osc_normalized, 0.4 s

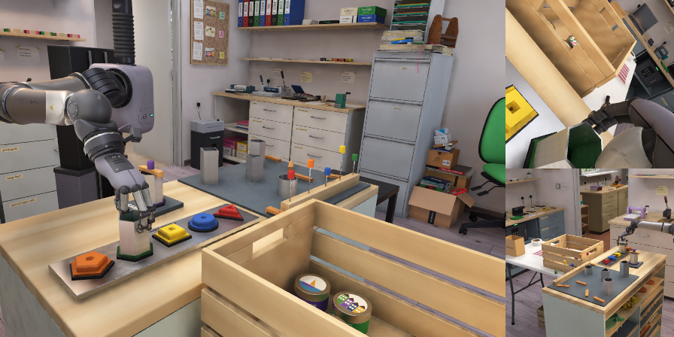R 461 -549 76, 0 1 -100, 92 -39 0, 51, tips 12 7 105, 20 71 105, 5 71 105, -8 35 48. Base. Camera 810 -1016 340, -28 92 -28, 95 30 5

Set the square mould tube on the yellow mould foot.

[0.001, 0.002, 0.073, 0.000, 0.000, 0.000, -0.39, 0.000, 0.000, 0.000, 0.000, 0.000, 0.000, 0.000, 0.000, 0.000, 0.000, -0.003, 0.034, 0.000, 0.000, 0.000]
